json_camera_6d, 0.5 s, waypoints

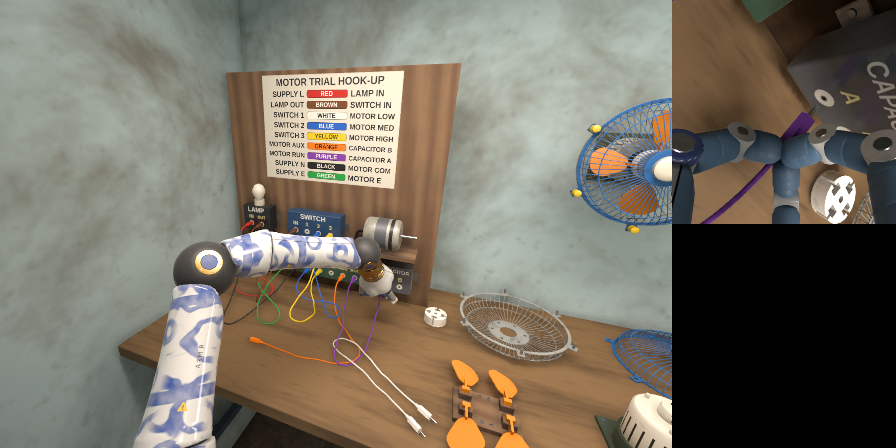R 134 198 866, 28 53 80, 95 -29 -14, 1, tips 0 -9 133, 6 3 130, -8 6 134. Base. Camera 547, 2 -94 -33
{"arm": {"position": [0.134, 0.198, 0.866], "rotation": [-0.159, -0.797, 0.583, 0.946, -0.293, -0.142], "gripper": 0.001, "thumb": [0.000, -0.009, 0.133], "index": [0.006, 0.003, 0.130], "middle": [-0.008, 0.006, 0.134]}, "base": [0.000, 0.000, 0.000]}

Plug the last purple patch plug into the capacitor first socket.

{"arm": {"position": [0.139, 0.194, 0.875], "rotation": [-0.149, -0.793, 0.591, 0.946, -0.287, -0.147], "gripper": 0.000, "thumb": [0.000, -0.004, 0.130], "index": [0.003, 0.002, 0.129], "middle": [-0.001, 0.001, 0.128]}, "base": [0.000, 0.000, 0.000]}
